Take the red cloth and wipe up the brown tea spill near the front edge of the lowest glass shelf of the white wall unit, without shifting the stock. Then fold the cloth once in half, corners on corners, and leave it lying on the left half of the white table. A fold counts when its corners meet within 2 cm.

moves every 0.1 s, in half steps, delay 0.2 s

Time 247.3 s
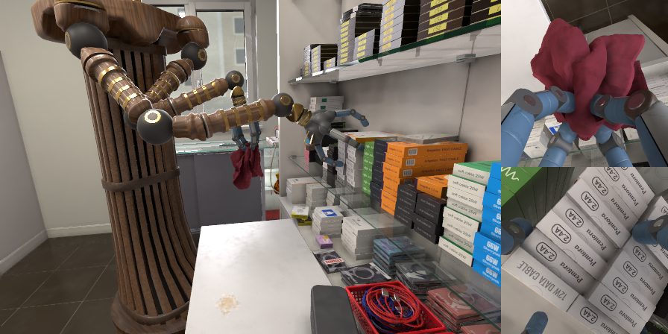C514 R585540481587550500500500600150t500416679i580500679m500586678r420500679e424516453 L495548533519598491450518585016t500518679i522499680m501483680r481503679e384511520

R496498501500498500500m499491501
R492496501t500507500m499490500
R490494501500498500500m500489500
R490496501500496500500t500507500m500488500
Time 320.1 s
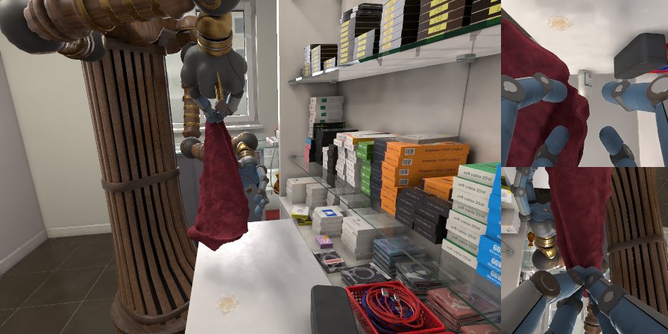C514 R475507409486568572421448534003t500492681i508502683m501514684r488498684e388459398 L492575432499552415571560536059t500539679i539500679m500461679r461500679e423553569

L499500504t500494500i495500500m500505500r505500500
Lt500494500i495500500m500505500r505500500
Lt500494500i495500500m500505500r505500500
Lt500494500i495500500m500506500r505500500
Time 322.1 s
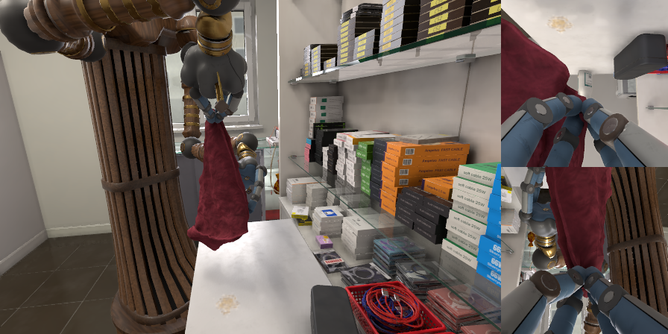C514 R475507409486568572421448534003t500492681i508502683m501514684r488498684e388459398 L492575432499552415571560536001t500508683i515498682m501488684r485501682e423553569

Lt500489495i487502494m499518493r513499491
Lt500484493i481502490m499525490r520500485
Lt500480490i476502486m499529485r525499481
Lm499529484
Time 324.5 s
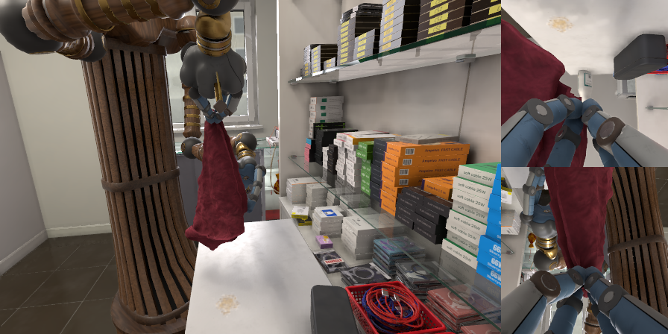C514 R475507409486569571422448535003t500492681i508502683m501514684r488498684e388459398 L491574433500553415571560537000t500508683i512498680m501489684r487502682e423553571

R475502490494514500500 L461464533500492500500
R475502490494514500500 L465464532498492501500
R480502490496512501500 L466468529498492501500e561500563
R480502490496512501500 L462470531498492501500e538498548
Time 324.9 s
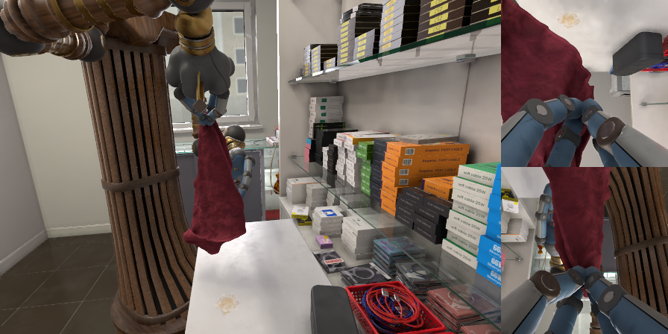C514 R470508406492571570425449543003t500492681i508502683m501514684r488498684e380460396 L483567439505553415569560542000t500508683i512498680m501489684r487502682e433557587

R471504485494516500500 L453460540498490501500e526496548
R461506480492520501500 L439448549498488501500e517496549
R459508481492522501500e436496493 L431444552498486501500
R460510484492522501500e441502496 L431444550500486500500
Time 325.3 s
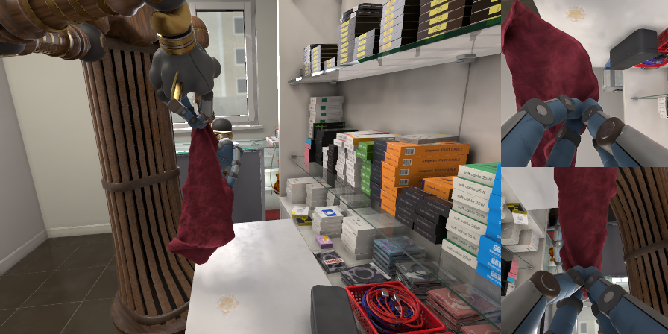C514 R465509402500574567431451554003t500492681i508502683m501514684r488498684e370460394 L474560446512552415565560546000t500508683i512498680m501489684r487502682e445556602

R461518486492522501500e436508499 L432446548500486500500
R462528488492524501500 L433448543498486501500
R461534491490524501500 L433452539500486500500
R461536493492522501500 L431452537500484500500e472506487
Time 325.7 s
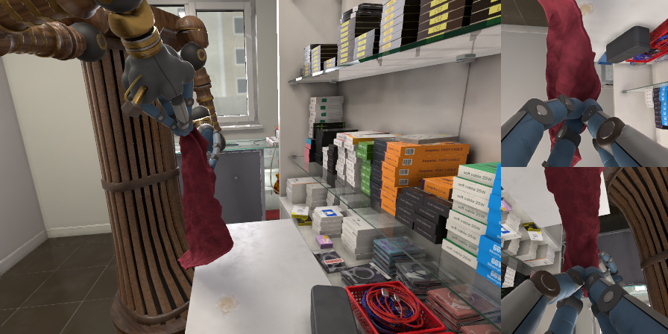C514 R457513398510578562442454567003t500491681i508502683m501514684r488498684e354460393 L460548457521551417560561553000t500508683i512498680m501489684r487502682e448555610

R459540493492522501500 L429452538499484498500e467506480
R460540495490524501500 L431452537499484498500
R464534496492522501500 L436456535500486500500
R471530497494518502500 L445462530500488500500
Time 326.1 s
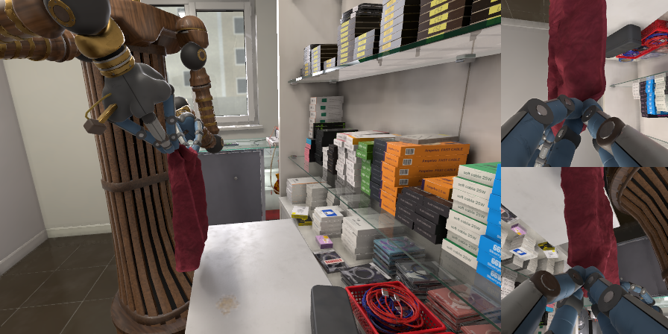C514 R448522395520582554456459579003t500491681i508502683m501514684r488498684e339465395 L445537466531550419553561559000t500508683i512498680m501489684r487502682e445555610

R480522499494512502500e471506508 L461474522500490500500
R487512500496508501500e480498505 L475484513e472504480
R494504502 L490490508500496500500e478504487
L497496503
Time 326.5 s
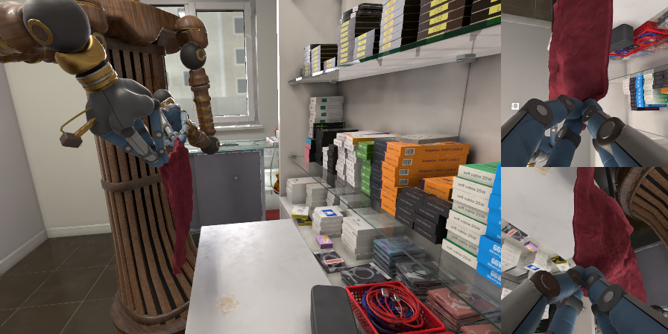C514 R443528394525584547466462586003t500491681i508502683m501514684r488498684e328468397 L435530471537550422548562562000t500508683i512498680m501489684r487502682e440556605

hold
hold
hold
hold
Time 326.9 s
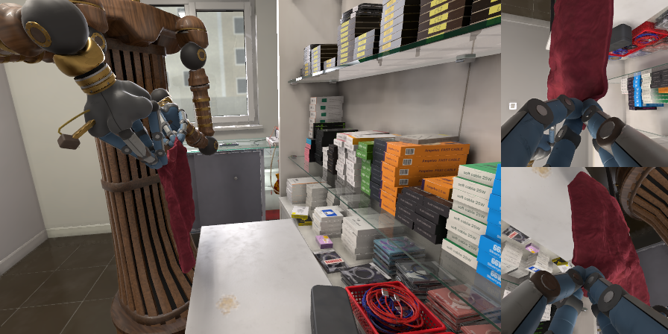C514 R442529394525585547467462586003t500491681i508502683m501514684r488498684e327468398 L434530471539550422547561563000t500508683i512498680m501489684r487502682e438557604

hold
R499498503
hold
hold
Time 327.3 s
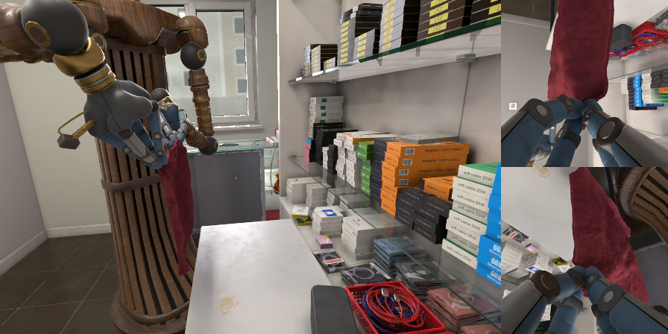C514 R442529394525585547467462586003t500491681i508502683m501514684r488498684e327467398 L434530471538550422547561563000t500508683i512498680m501489684r487502682e438557604

hold
hold
hold
hold
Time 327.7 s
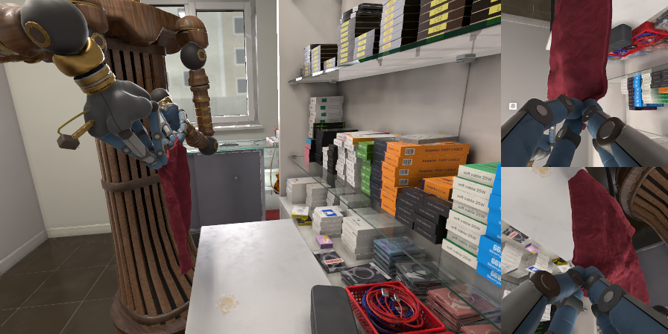C514 R442529394525585547467462586003t500491681i508502683m501514684r488498684e327468398 L434530471538550422547561563000t500508683i512498680m501489684r487502682e438557604

hold
hold
hold
hold
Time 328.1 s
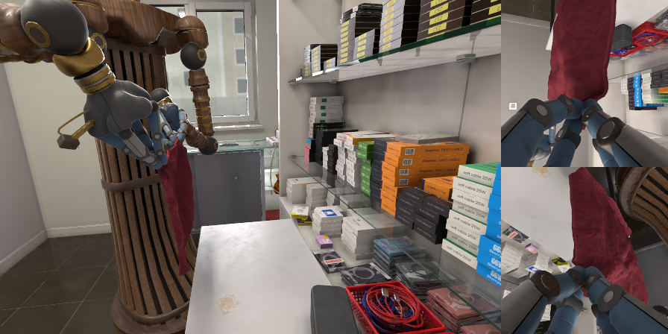C514 R442529394525585547467462586003t500491681i508502683m501514684r488498684e327468398 L434530471538550422547561563000t500508683i512498680m501489684r487502682e438557604

L499498504
hold
hold
hold
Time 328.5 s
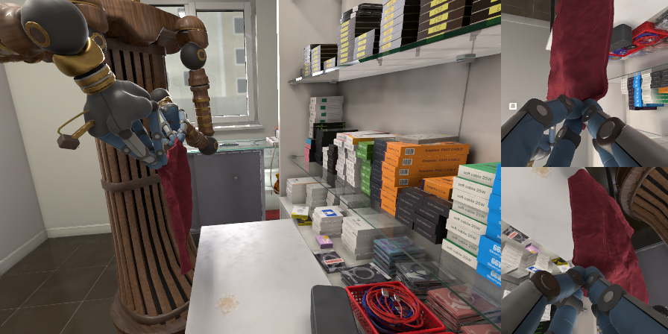C514 R442529394525585547467462586003t500491681i508502683m501514684r488498684e327468398 L434530471538550422547561563000t500508683i512498680m501489684r487502682e438557604

hold
hold
hold
hold
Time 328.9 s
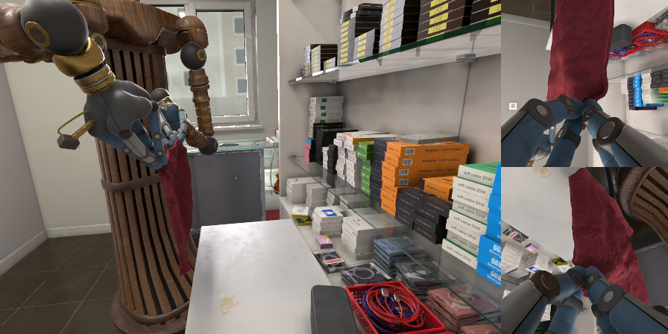C514 R442529394525585547467462586003t500491681i508502683m501514684r488498684e327468398 L434530471538550422547561563000t500508683i512498680m501489684r487502682e438557604

hold
hold
hold
hold
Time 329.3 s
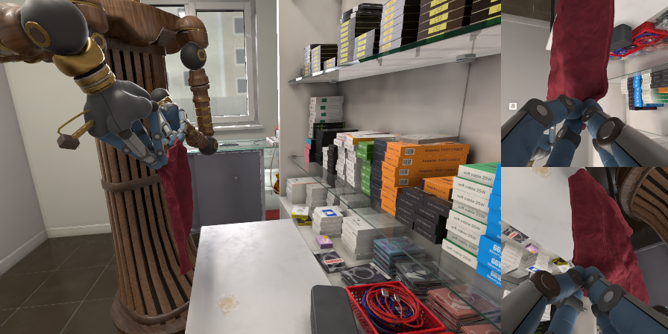C514 R442529394525585547467462586003t500491681i508502683m501514684r488498684e327468398 L434530471538550422547561563000t500508683i512498680m501489684r487502682e438557604

hold
R495504504 L495506504
R489512504 L489514506
R482524504 L481526507502502499500
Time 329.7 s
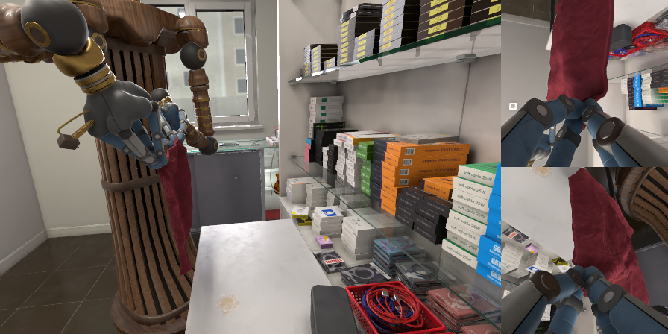C514 R442529394525585547467462586003t500491681i508502683m501514684r488498684e327468398 L434530471539550422547561563000t500508683i512498680m501489684r487502682e438557604

R476538504 L477540506
R478552504497502499500e485528512 L479554507
R484562503e491526510 L486564507501500502500
R492570503 L494570506503500503500
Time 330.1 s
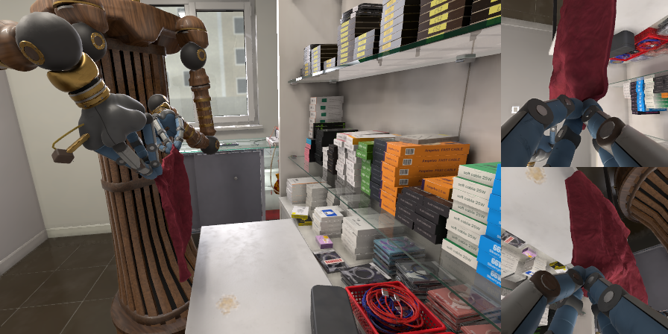C514 R438537394526585547467462586003t500491681i508502683m501514684r488498684e324471399 L430537472538551423548561563000t500508683i512498680m501489684r487502682e440556607

R503574503 L504574505
R514570504498502501500e523536505 L515572505503500501500
R526564508e532528501 L528564507503500503500
R543550508498502501500 L544550510505500502500
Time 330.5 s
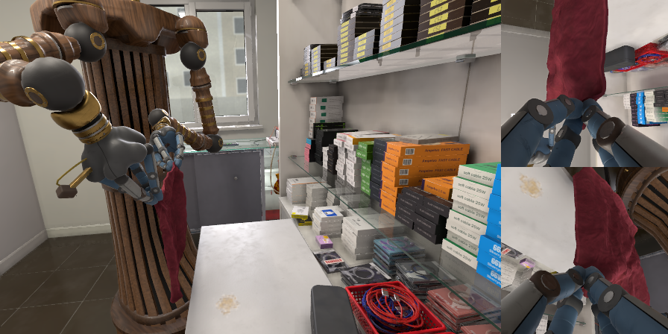C514 R438552394526585546467462587003t500491681i508502683m501514684r488498684e324479402 L429553473538552424547560565000t500508683i512498680m501489684r487502682e444555613

R558540509 L559540511505502502500
R572532511496504501500 L572532511506502504500
R581528512e576512492 L582528511506500504500e521492524
R583524513e578508493 L584524510505500502500e523492522
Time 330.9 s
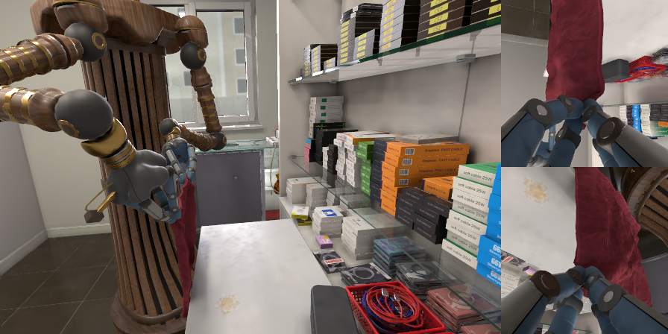C514 R448564395526585546469462587003t500491681i508502683m501514684r488498684e333485402 L440564474537556426546558567000t500508683i512498680m501489684r487502682e448553620

R583524513497504499500e580508497 L583524513507500502500
R583522513 L583522513505500502500
R581522512 L581522512505500502500
R579522512497504499500 L581522512505500502500
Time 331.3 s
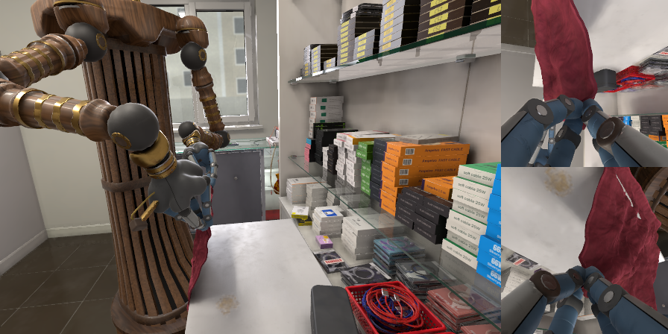C514 R467570397526586545471463588003t500491681i508502683m501514684r488498684e350487400 L459570476535560429545556570000t500508683i512498680m501489684r487502682e453551625

R576520511 L578520510505500502500
R574516512e582500511 L576516511505500502500e513498502
R574514512496502501500 L574514510505500502500
R572512511 L572514511
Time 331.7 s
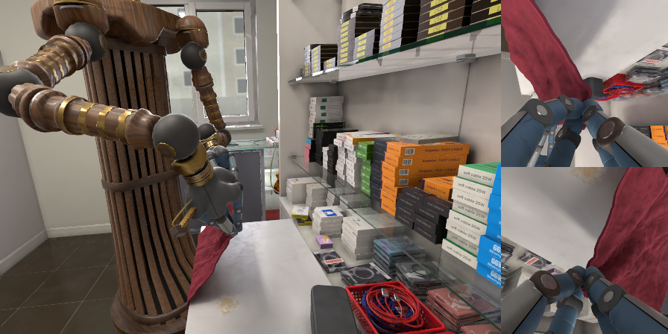C514 R484575399527586544472463589003t500491681i508502683m501514684r488498684e368490403 L476576477534564431544554572000t500508683i512498680m501489684r487502682e454550628

R572512511497504499500 L572514512503500501500
R572514511 L572514512504500501500
R570514513 L572512511505500502500e512500487
R572514512497502499500 L571514509e514500485
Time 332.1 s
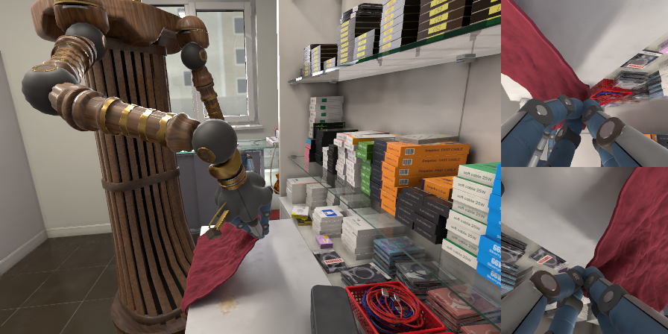C514 R501579400527586543474464589003t500491681i508502683m501514684r488498684e385490406 L493579479532567433543552573000t500508683i512498680m501489684r487502682e457549629

R571514509 L571514509503500501500e508502482
R563510509497504499500 L565512509504498501500e506504481
R552508509 L554508508503498501500
R536506506 L534504507503500501500
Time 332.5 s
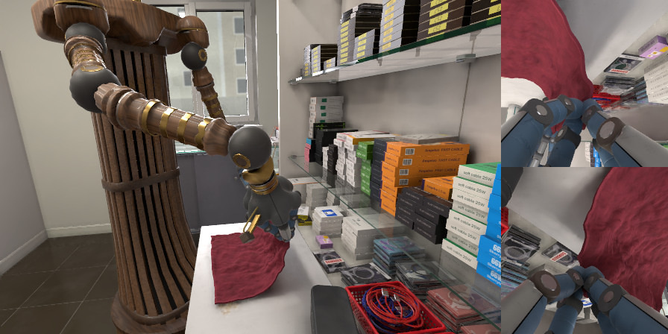C514 R517582402528586542474464590003t500491681i508502683m501514684r488498684e405490415 L509583481531570435543551575000t500508683i512498680m501489684r487502682e459549626

R521502505 L521502505
L508500504
L501500502
R494498502498500501500
